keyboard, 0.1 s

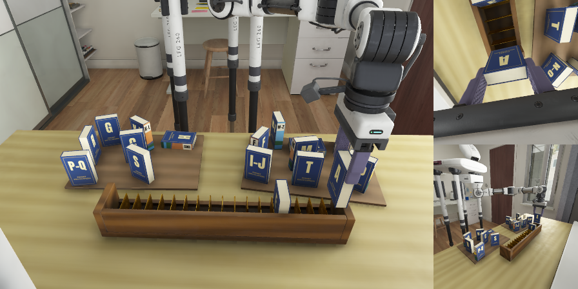R 227 345 408, 0 100 0, 5 0 100, 60. Base. Camera 1259, -1 59 81, 100 2 0

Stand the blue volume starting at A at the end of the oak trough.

> f8 s1 x6
